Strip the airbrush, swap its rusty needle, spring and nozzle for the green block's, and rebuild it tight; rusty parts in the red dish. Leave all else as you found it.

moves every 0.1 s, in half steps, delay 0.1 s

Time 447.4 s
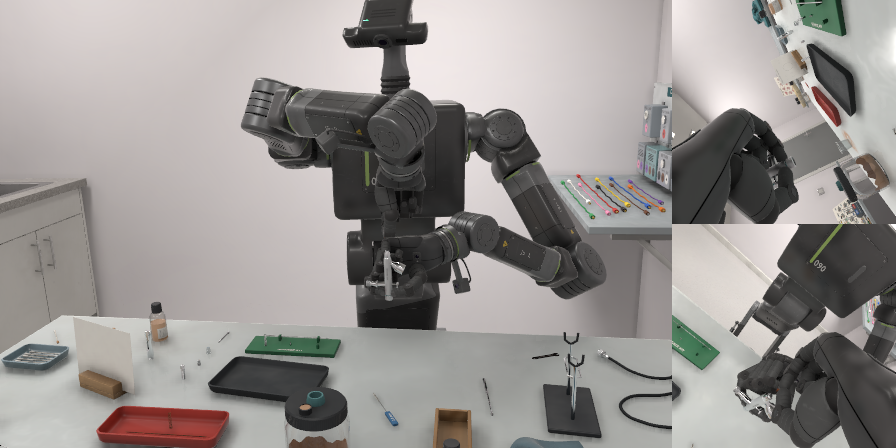C514 R516566482498600506508494600000t517538606i519551608m507544570r490541562l478540556e472517512 L515589480463524410593500462000t518465606i519445608m507455563r490457556l478458551e616605548

R427502473499548498500e427502508
R409506468499560498500e413502512
R404510466499566498500e408506519
R401516465499566498500e409514523
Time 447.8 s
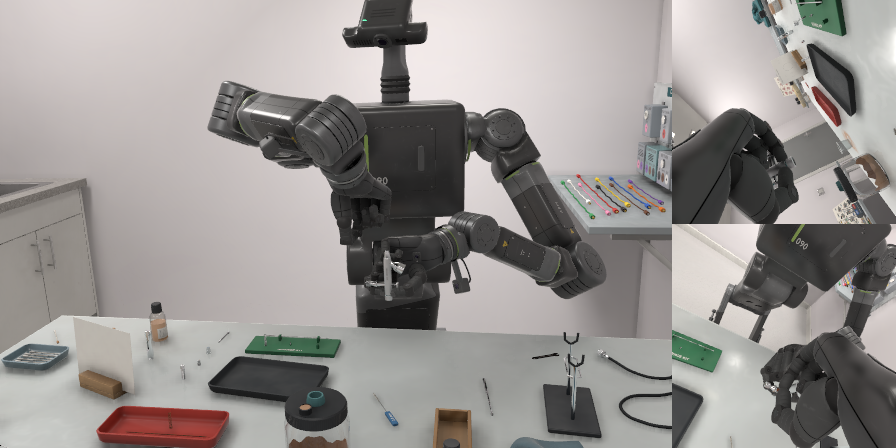C514 R500567476501600506543494590000t517538606i519551608m507544570r490541562l478540556e457517513 L515589480463524410593500462000t518465606i519445608m507455563r490457556l478458551e616605548

R401520465500566500500e414528523
R403526464500566500500e420530527
R405532463500566500500e424536532
R405538463497566499500e427540533
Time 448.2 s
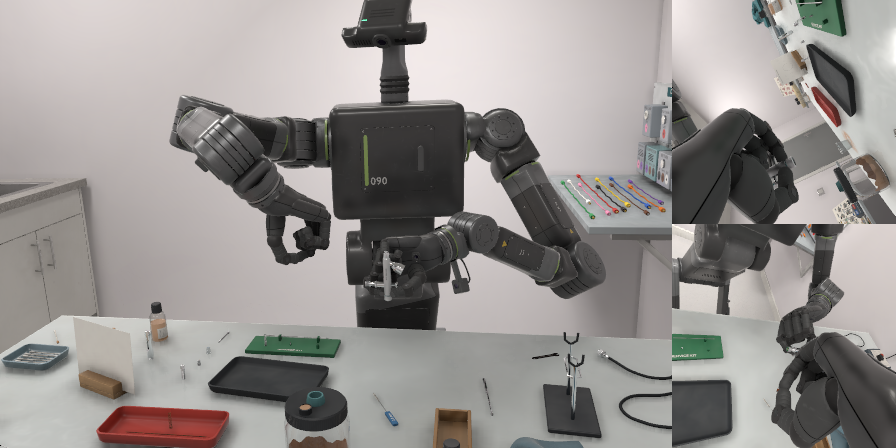C514 R480573468504600505580494560000t517538606i519551608m507544570r490541562l478540556e439522519 L515589480463524410593500462000t518465606i519445608m507455563r490457556l478458551e616605548

R403542464497566499500e431548533
R403550464498566501500e441542535
R405554463498568501500e448532536
R408560464498566501500e457532530
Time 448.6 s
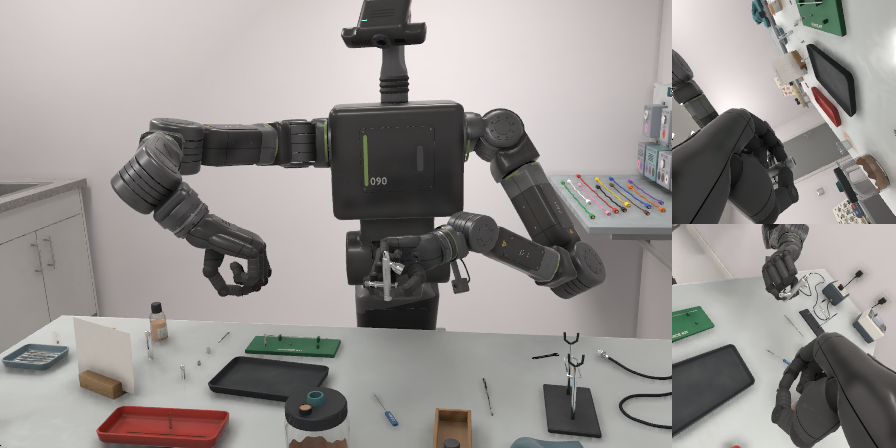C514 R460582460506600502599494516000t517538606i519551608m507544570r490541562l478540556e425531526 L514589480463524410593500462000t518465606i519445608m507455563r490457556l478458551e616605548

R406566465498566501500e463534530
R405574463498566501500e472534526
R408578465498566501500
R418580469498558501500
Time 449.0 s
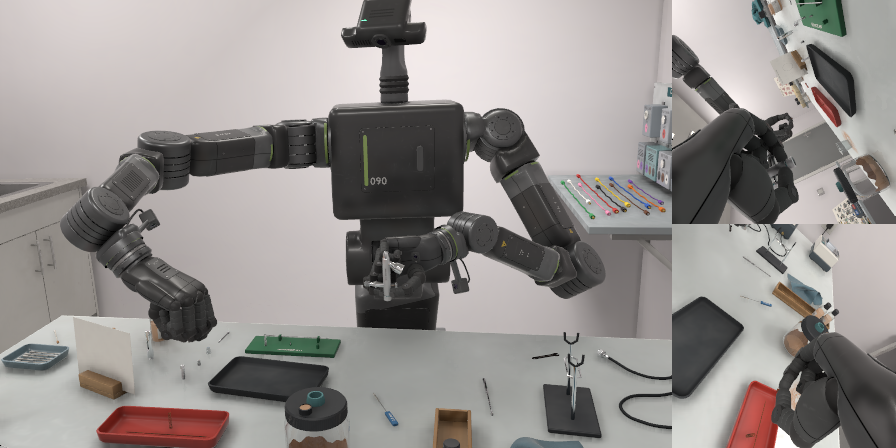C514 R439597452506600499595494468000t517538606i519551608m507544570r490541562l478540556e417538531 L514589480463524410593500462000t518465606i519445608m507455563r490457556l478458551e616605548

R434576475498548501500
R457564482498532501500
R481548491498518501500
R497530497
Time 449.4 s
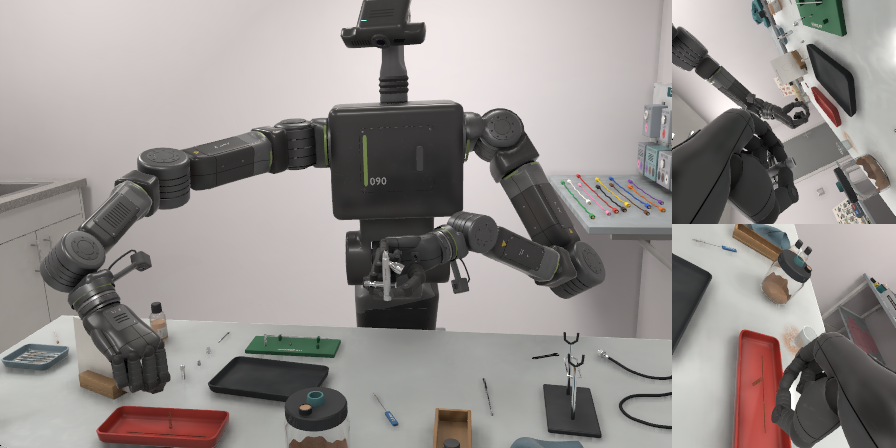C514 R426613446506600497581493441000t517538606i519551608m507544570r490541562l478540556e416546533 L514589480463524410593500462000t518465606i519445608m507455563r490457556l478458551e616605548

R501516502
R503506501499500503500
hold
hold
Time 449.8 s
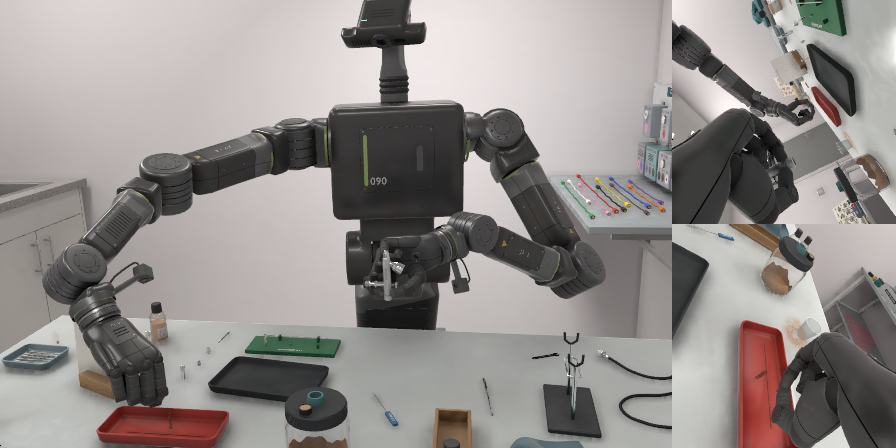C514 R426616446505600496579494440000t517538606i519551608m507544570r490541562l478540556e417549532 L515589480463524410593500462000t518465606i519445608m507455563r490457556l478458551e616605548

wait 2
R503496503
R505496502
R505494502
hold
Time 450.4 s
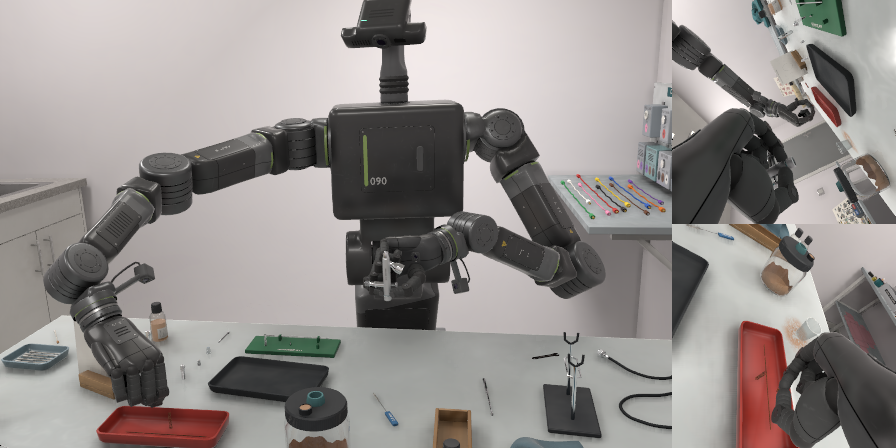C514 R426616446505600496580494440000t517538606i519551608m507544570r490541562l478540556e417549533 L515589480463524410593500462000t518465606i519445608m507455563r490457556l478458551e616605548

hold
hold
R501502502500502500500
R500508500
R500518500500506500500
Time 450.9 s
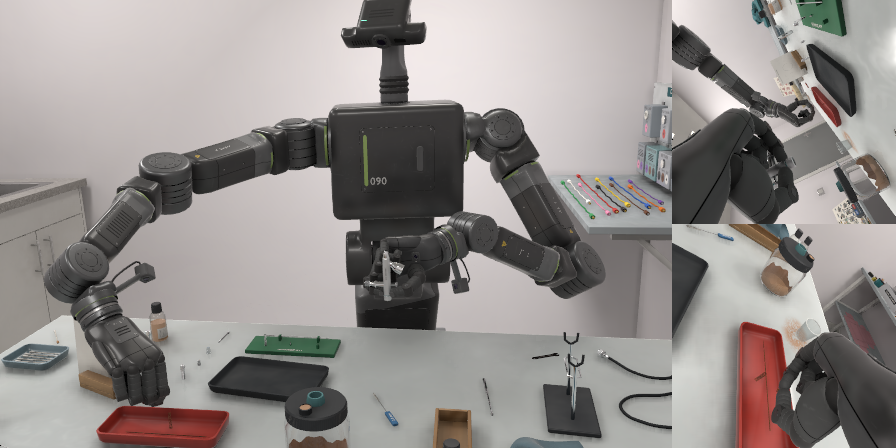C514 R426616446505600496579494439000t517538606i519551608m507544570r490541562l478540556e417549533 L515589480463524410593500462000t518465606i519445608m507455563r490457556l478458551e616605548

R501526497500506500500e508528499
R499532498500506500500
R500532500500504500500
R501524502
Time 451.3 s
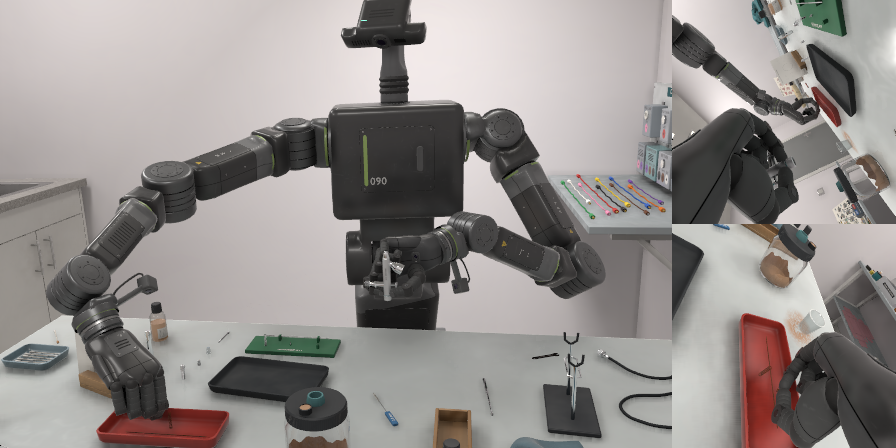C514 R426622445505600496577494436000t517538606i519551608m507544570r490541562l478540556e418554532 L515589480463524410593500462000t518465606i519445608m507455563r490457556l478458551e616605548

R503518501
R503510501
hold
hold
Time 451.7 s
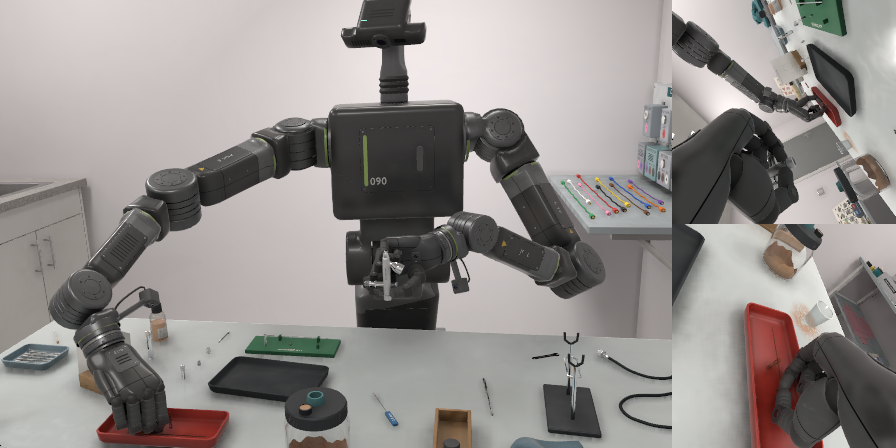C514 R426627445505600496576494436000t517538606i519550608m507544570r490541562l478540556e420557531 L515589480463524410593500462000t518465606i519445608m507455563r490457556l478458551e616605548

R501498502t500502499l501500500
hold
hold
hold
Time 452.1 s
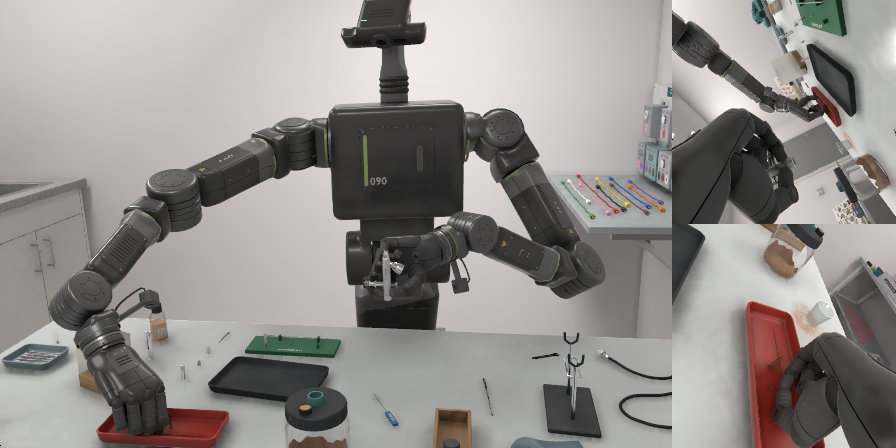C514 R426627445505600496576494436000t517539606i519550608m507544569r490541562l479540556e420557531 L515589480463524410593500462000t518465606i519445608m507455563r490457556l478458551e616605548

R503490503i500500499
R503482503t501499500i500504500m500500502r500499501l500499501
R506470508500498500500t500495501i499509500m500499503r500500502l500499503
R513462518500494500500t500493502i499510500m500499503l500499503
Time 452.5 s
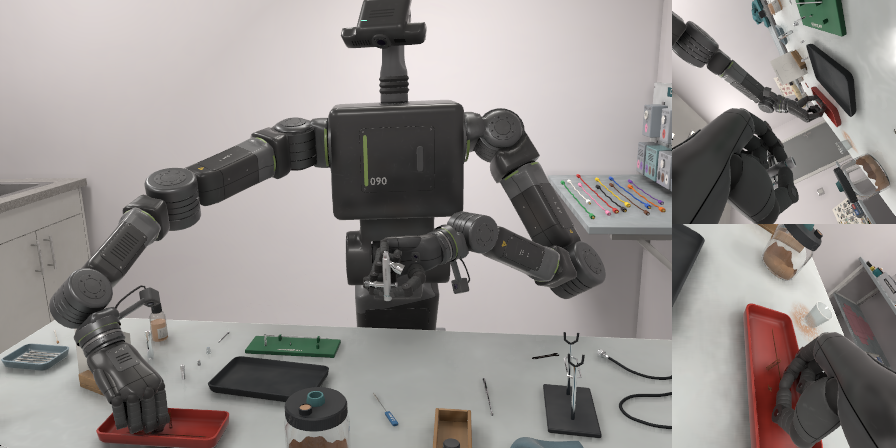C514 R426625445505600496576494436000t517539606i519552608m507544570r490541562l479540556e420556532 L515589480463524410593500462000t518465606i519445608m507455563r490457556l478458551e616605548

R527460541500486500500t500495500m499500502r500500502
R546462565500476500500m499501502r499500502l500500501e448466551
R561470589500466500500t500499499e448468560
R574476603500458500500r500500501e454474560
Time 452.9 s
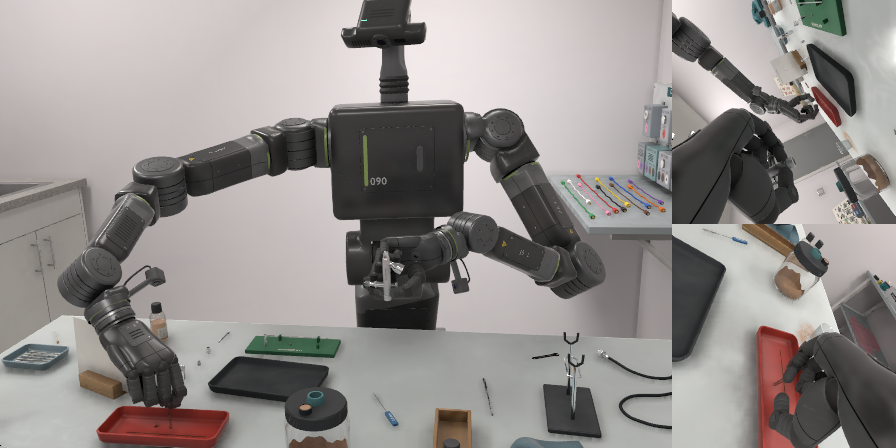C514 R431618453505600496582494444004t517533607i518561608m506543573r490541565l479539559e411550539 L514589480463524410593500462000t518465606i519445608m507455563r490457556l478458551e616605548

R580482611502456499500e462482556 Lt503480489
R581486613502456499500e469486549
R581486613502456499500e476490544
R578488612502456499500e482494534
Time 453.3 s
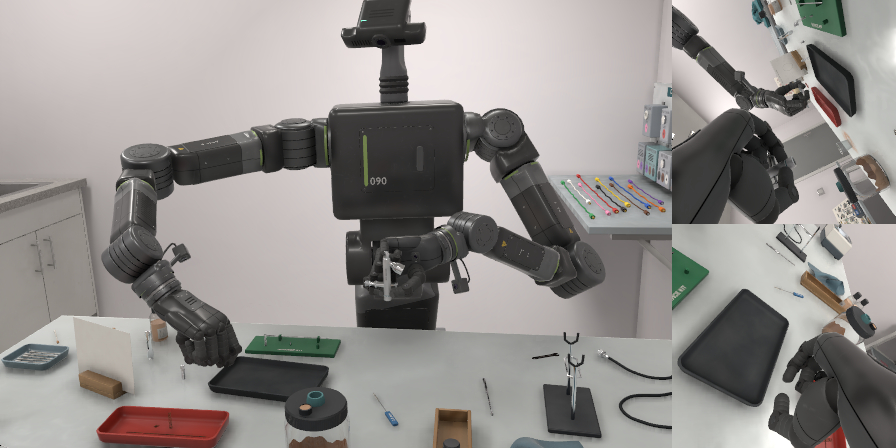C514 R447615475505600498595494470005t517532606i518562608m506544574r490541566l479539559e403545551 L515589480463524410593500462000t518465606i519446608m507455563r490457556l478458551e616605548

R581490613502454499500e487494525
R578496612502456499500e488496523
R575498605501458497500e493500514
R566504593502464499500e498502505
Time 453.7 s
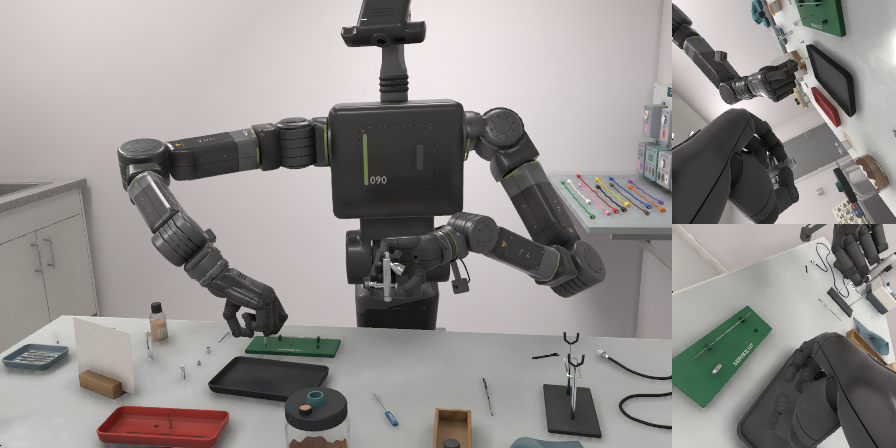C514 R462613497506600500600494501005t517532606i518562608m506544574r490541566l479539559e399544557 L515589480463524410593500462000t518465606i519446608m507455563r490457556l478458551e616605548

R547512567502474499500
R529520542502482499500
R515520519
R507514506
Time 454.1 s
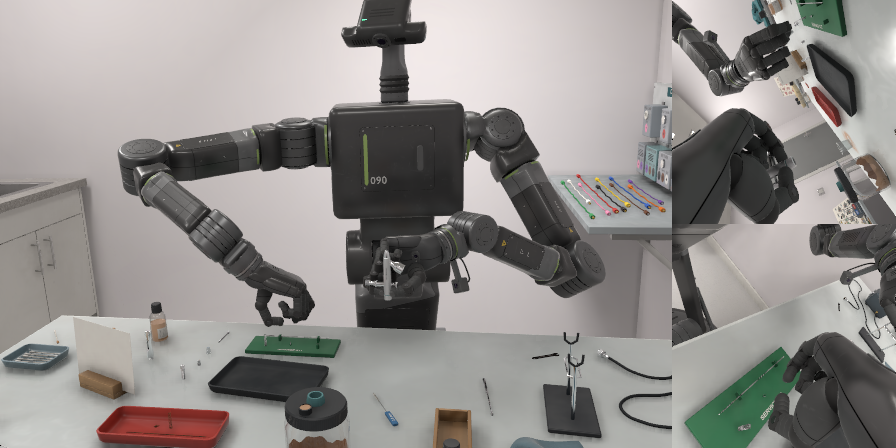C514 R472615512506600501598494521005t517532606i518562608m506544574r490541566l479539559e399545558 L515589481463524410593500462000t518465606i519446608m507455563r490457556l478458551e616605548

hold
R502500499
hold
hold
hold
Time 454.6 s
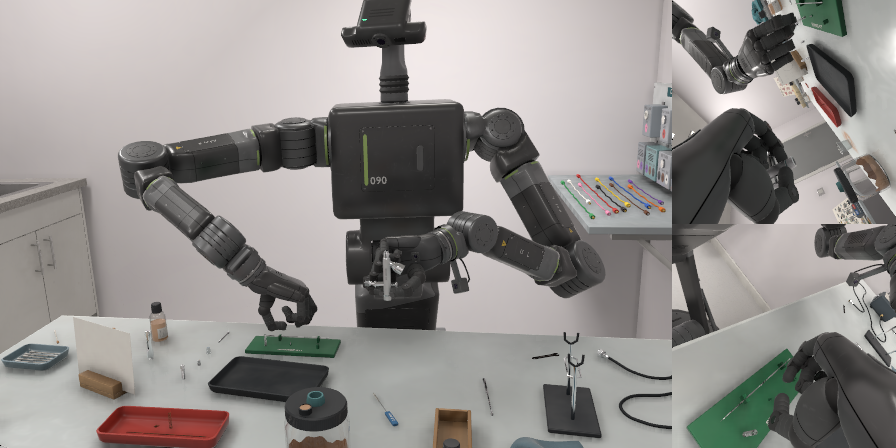C514 R473618513506600502597493522005t517532606i518562608m506544574r490541566l479539559e399546557 L514589481463524410593500462000t518465606i519446608m507455563r490457556l478458551e616605548

hold
R502500499
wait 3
R502504499498496501500
R502512499498490501500
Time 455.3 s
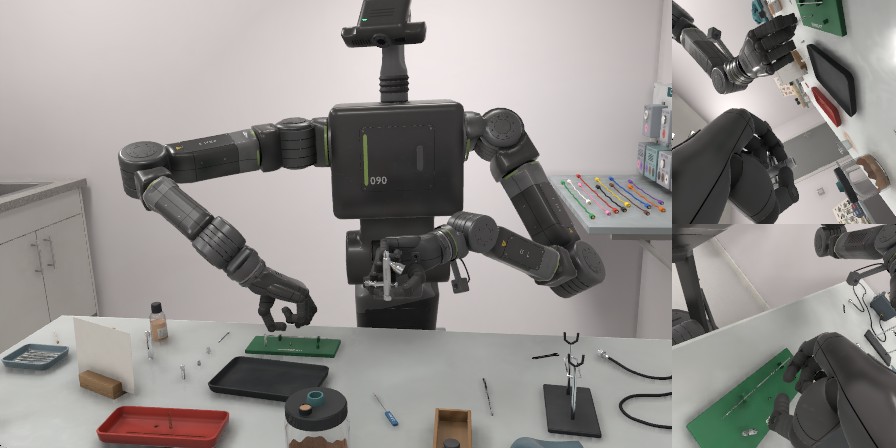C514 R473618512506600502597494522005t517532606i518562608m506544574r490541566l479539559e399546557 L514589481463524410593500462000t518465606i519446608m507455563r490457556l478458551e616605548

R501520497500486500500
R501524497500486500500
R502524499500490500500
R503520501
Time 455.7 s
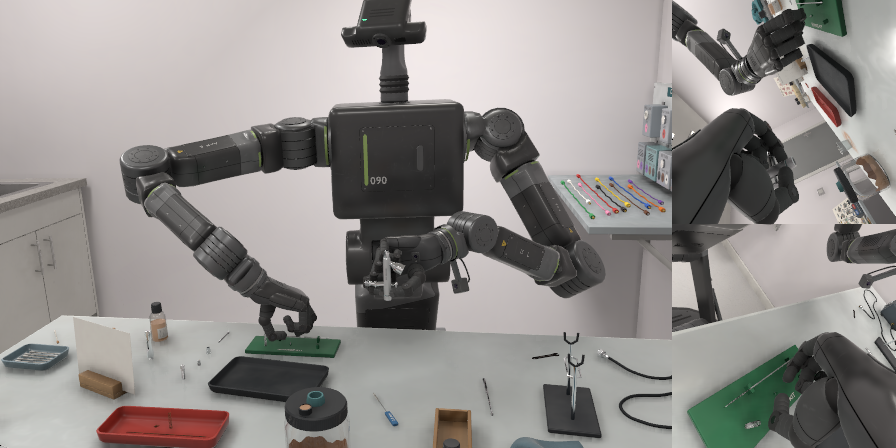C514 R473623512506600502595494531005t517532606i518562608m506544574r490541566l479539559e401548554 L515589480463524410593500462000t518465606i519446608m507455563r490457556l478458551e616605548

R503514501
R503508501
R503504501
R501502502
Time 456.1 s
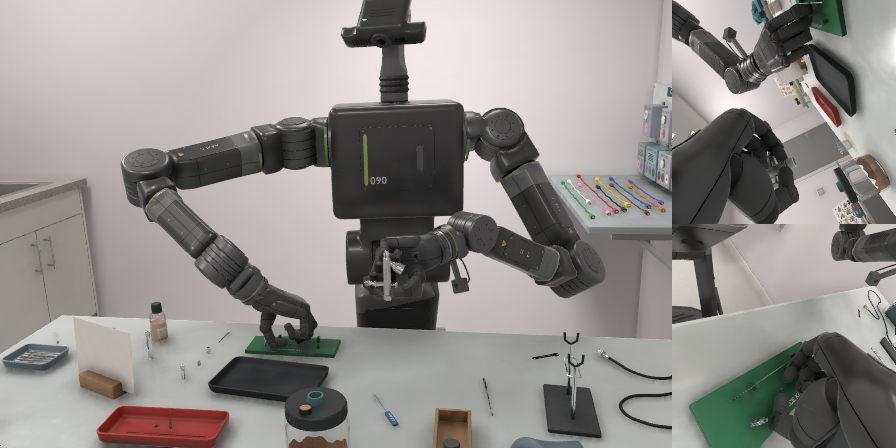C514 R473626512506600502595493532005t517532606i518562608m506544574r490541566l479539559e402549553 L515589481463524410593500462000t518465606i519446608m507455563r490457556l478458551e616605548

hold
hold
hold
R503500501
hold
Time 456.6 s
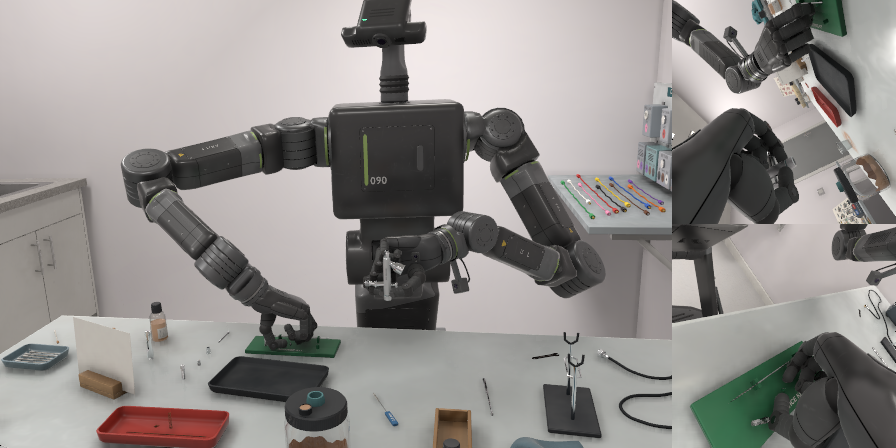C514 R473626512506600502595494532005t517532606i518562608m506544574r490541566l479539559e402549553 L515589480463524410593500462000t518465606i519446608m507455563r490457556l478458551e616605548

R503500501
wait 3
R503496501
hold
R502494499t500500501
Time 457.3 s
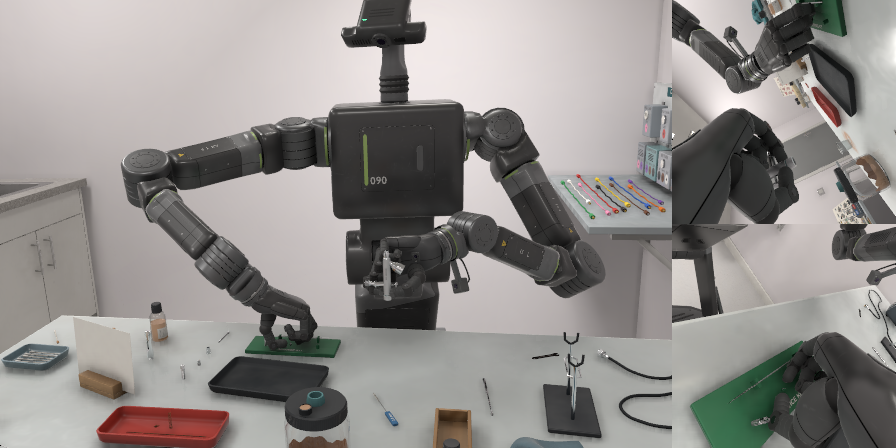C514 R473626512506600502595494532005t517532606i518562608m506544574r490541566l479539559e402549553 L514589481463524410593500462000t518465606i519446608m507455563r490457556l478458551e616605548

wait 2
R503498501
Rt500500499
hold
Rt500505500i500495500
hold
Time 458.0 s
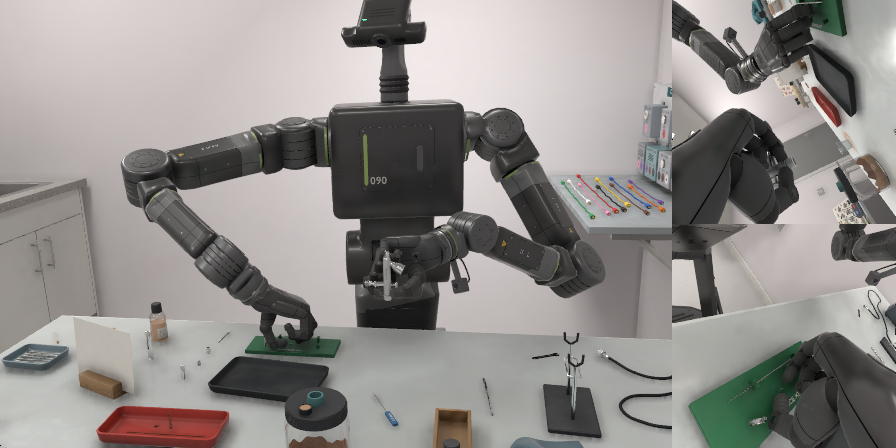C514 R473625512506600502595494532005t517532606i518562608m506544574r490541566l479539559e402549553 L515589480463524410593500462000t518465606i519446608m507455563r490457556l478458551e616605548

Rt500504500i500495500
Ri501495500
Ri501495500
Rt500501500i501495500
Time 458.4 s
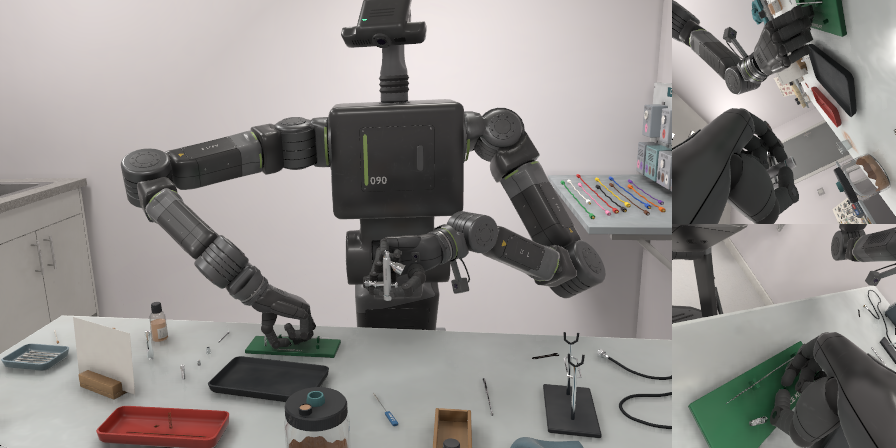C514 R473625512506600502595494532000t518537606i518557608m506544574r490541566l479539559e402549553 L515589480463524410593500462000t518465606i519446608m507455563r490457556l478458551e616605548

Rt500502500i500496499
Rt500504500
Rt500504500
Rt500501499i500498499
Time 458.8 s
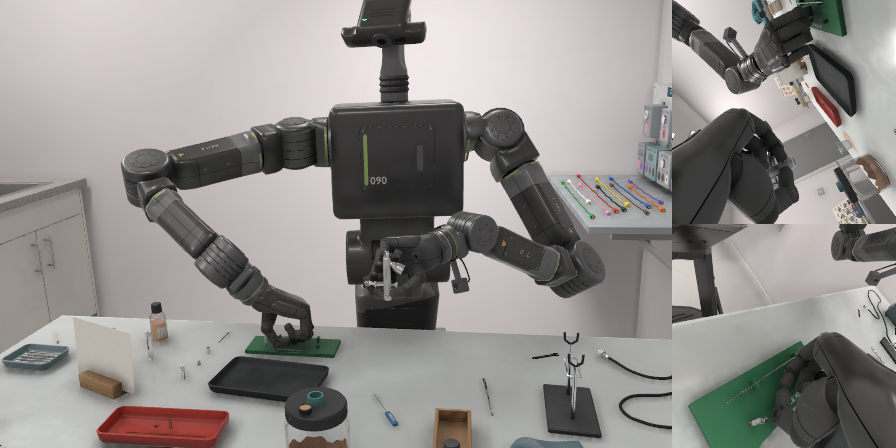C514 R473625512506600502595494532000t517538607i519552608m506544574r490541566l479539559e402549553 L515589480463524410593500462000t518465606i519446608m507455563r490457556l478458551e616605548

Rm500500498r500500499l500500499
Rm500500497r500500498l500501498
Ri501497499r500500497
Rl501500498
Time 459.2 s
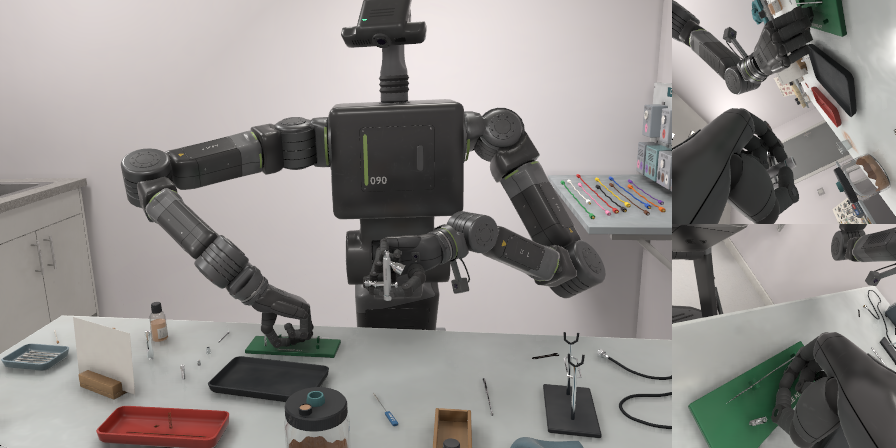C514 R473625512506600502595494532000t517539606i519551608m506544572r490541565l478539558e402549553 L515589480463524410593500462000t518465606i519446608m507455563r490457556l478458551e616605548

Rt500502499i500498499m500500499
hold
hold
hold
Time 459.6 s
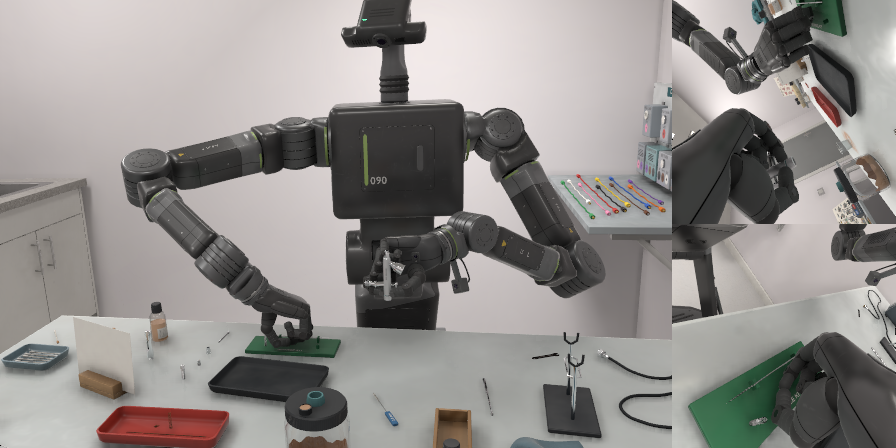C514 R473625512506600502595494532000t517538606i519551608m506544571r490541563l479539557e402549553 L515589481463524410593500462000t518465606i519446608m507455563r490457556l478458551e616605548

R503494501
R503490501
R503484501
R501480502
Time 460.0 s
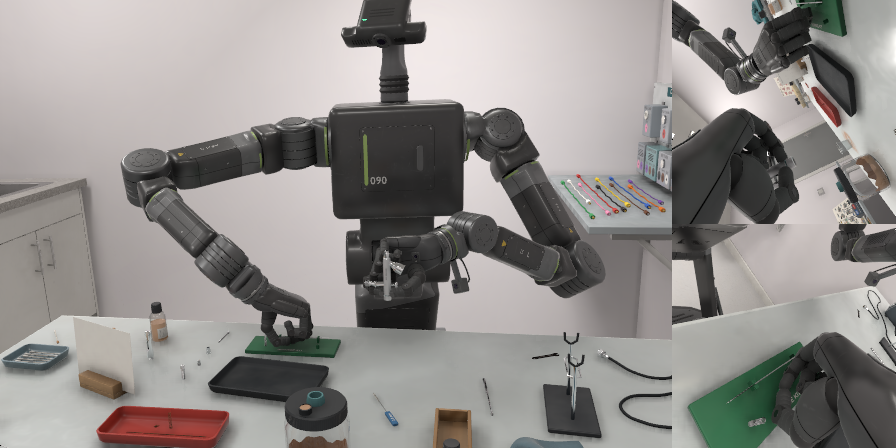C514 R473625512506600502595494532000t517538606i519551608m506544570r490541563l479539557e402549553 L515589480463524410593500462000t518465606i519446608m507455563r490457556l478458551e616605548

R501482502
R503486501
hold
Rt501502499
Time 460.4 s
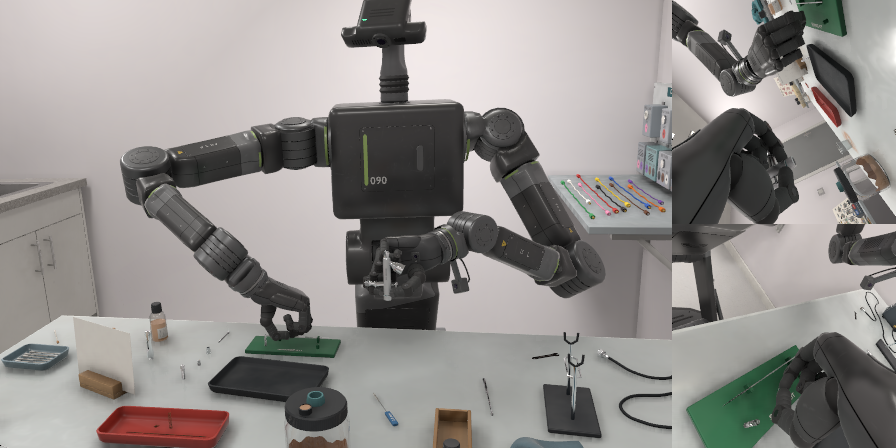C514 R473622512506600502595494532000t517538606i519551608m506544570r490541563l479539557e401548554 L515589481463524410593500462000t518465606i519446608m507455563r490457556l478458551e616605548

hold
hold
R501500502
R501504502
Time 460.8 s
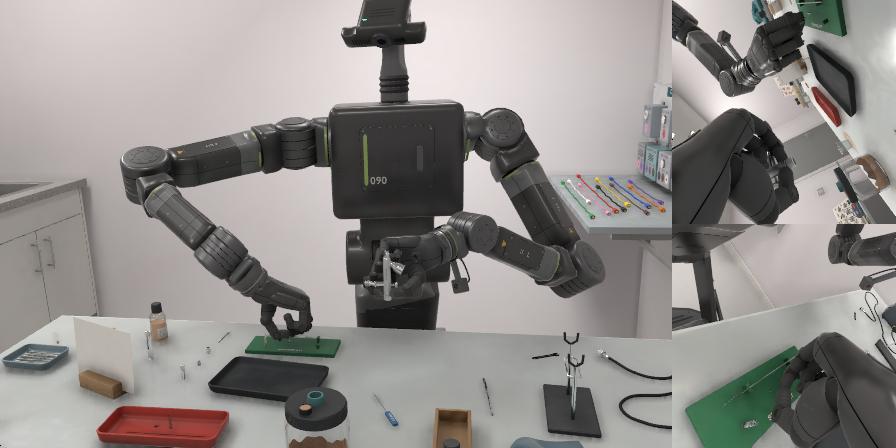C514 R473621512506600502595494532000t517539606i519551608m506544570r490541563l479539557e401548554 L515589480463524410593500462000t518465606i519446608m507455563r490457556l478458551e616605548

R503506501
R503506501e502496495
R503504501
hold
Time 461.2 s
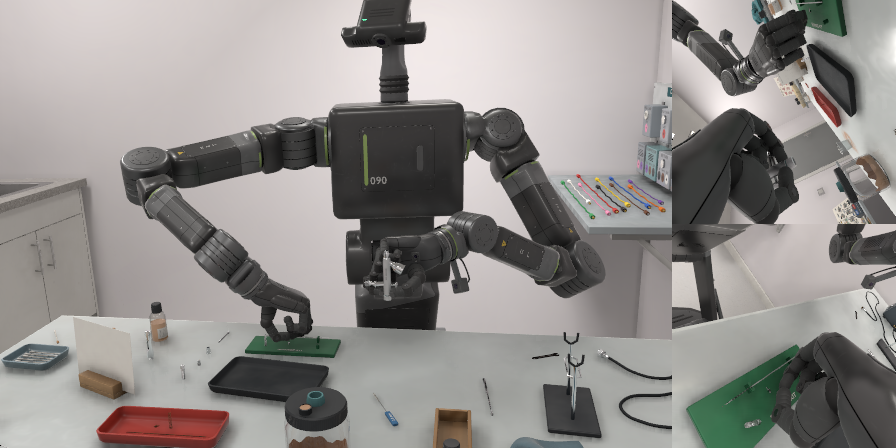C514 R473623512506600502595494532000t518539606i519551608m506544570r490541563l479539557e402548553 L514589481463524410593500462000t518465606i519446608m507455563r490457556l478458551e616605548

hold
hold
R503494501t500501500i500500499
R501490502501502502500t500498500i500504500m500500502r500500501l500500501
R502486504501512502500t500496500i499508500r500500502l500500502
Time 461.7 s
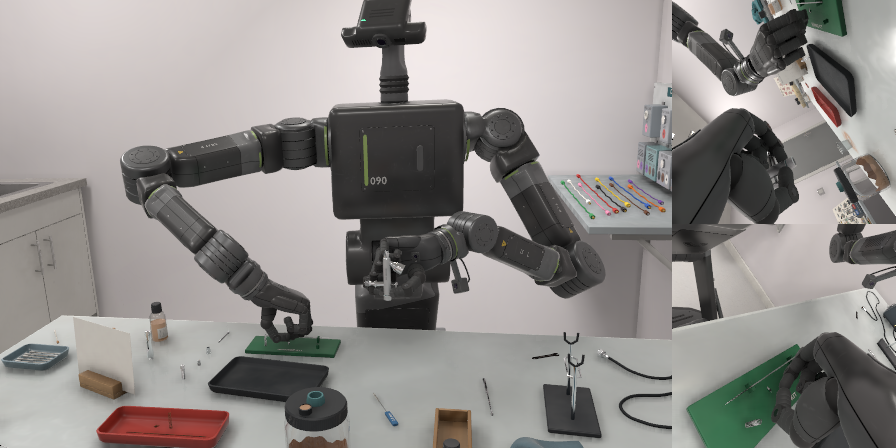C514 R473623512506600502595494532000t517539606i519551607m506544570r490541563l479539557e402548553 L514589480463524410593500462000t518465606i519446608m507455563r490457556l478458551e616605548

R500486504498526501500t500495501i499509501m500500502 L503498501
R497488508498542501500t500496500i499506500m500500502r500500502l500500502
R496492511500552500500m500500502r500500502
R498500510500554500500
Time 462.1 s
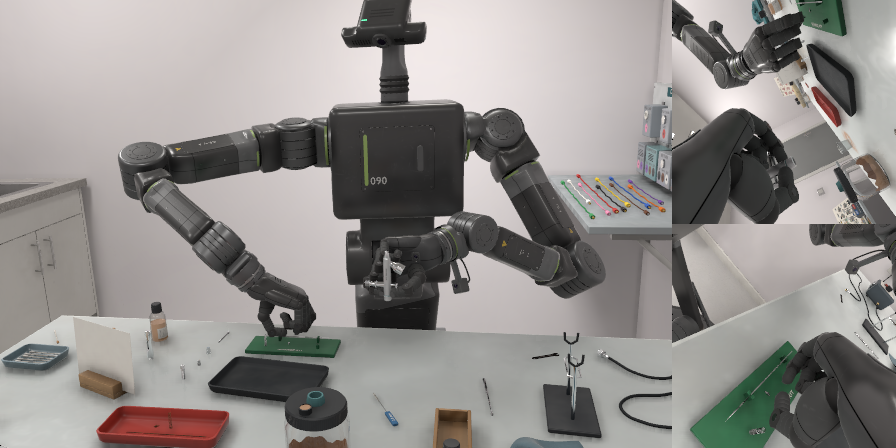C514 R472621512505600500599495511003t517534606i518560608m506544573r490540565l479539559e399546558 L515589480463524410593500462000t518465606i519446608m507455563r490457556l478458551e616605548

R497506508500548500500
R500510504500532500500
R501512502500518500500
R503512501
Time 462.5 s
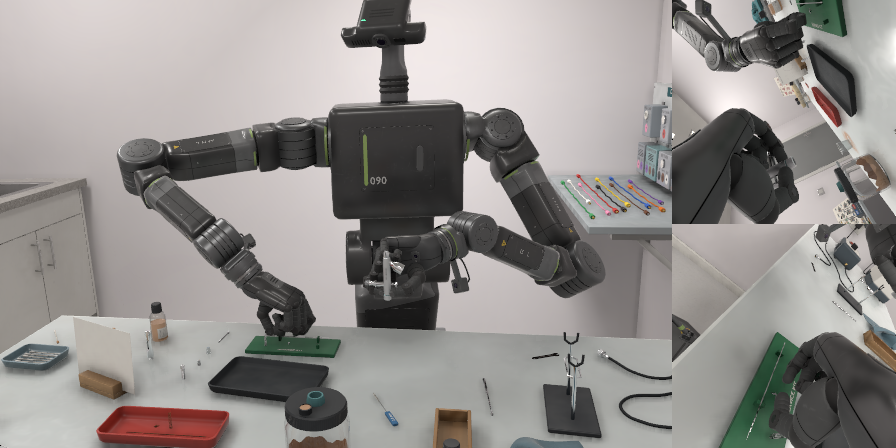C514 R472622514505600499598494481003t517533606i518560608m506544574r490540566l479539559e396546567 L515589481463524410593500462000t518465606i519446608m507455563r490457556l478458551e616605548

R503510501500502500500
hold
hold
hold
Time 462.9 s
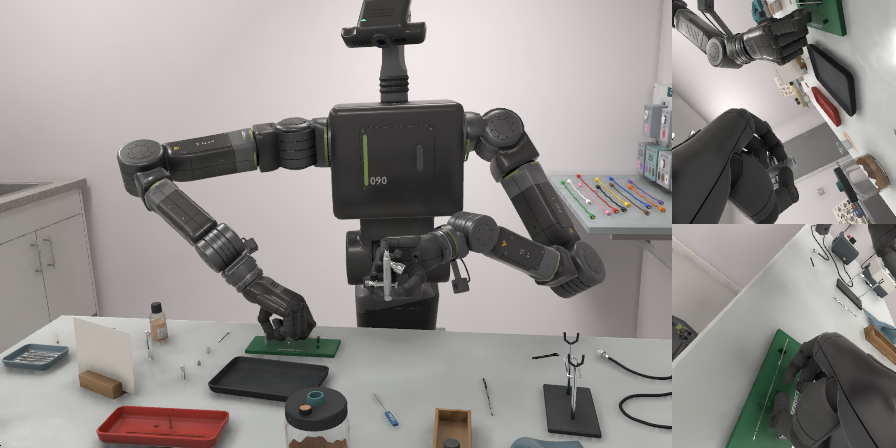C514 R472624514506600499598494479003t517533606i518560608m506544574r490540566l479539559e396546567 L515589481463524410593500462000t518465606i519446608m507455563r490457556l478458551e616605548

R500500500
R500502500
R502504499
R502506499
R502506499
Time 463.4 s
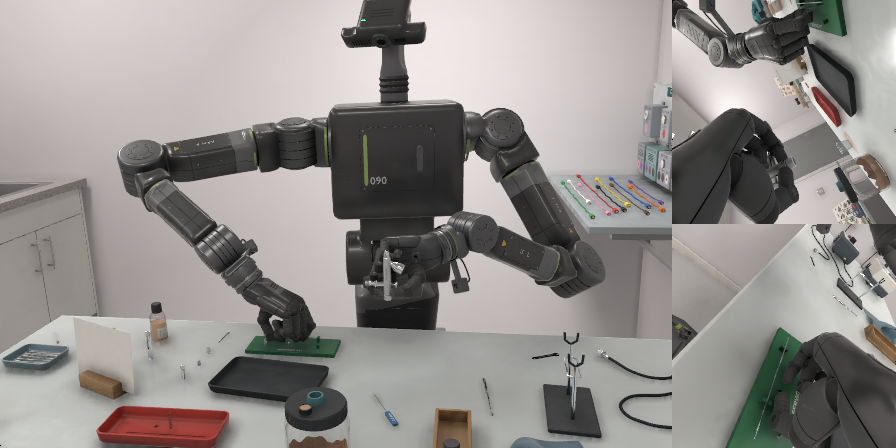C514 R472625514506600499598494480003t517533606i518560608m506544574r490540566l479539559e396546567 L515589481463524410593500462000t518465606i519446608m507455563r490457556l478458551e616605548

hold
hold
R501500502
hold
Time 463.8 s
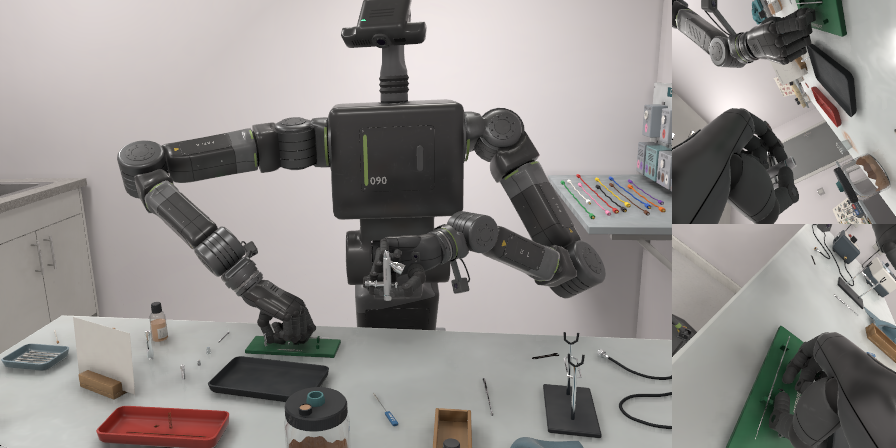C514 R471626513506600499598494480003t517533606i518560608m506544574r490540566l479539559e396547566 L515589481463524410593500462000t518465606i519446608m507455563r490457556l478458551e616605548

hold
hold
Rt500503501i500497501
Rt500504500i500495500
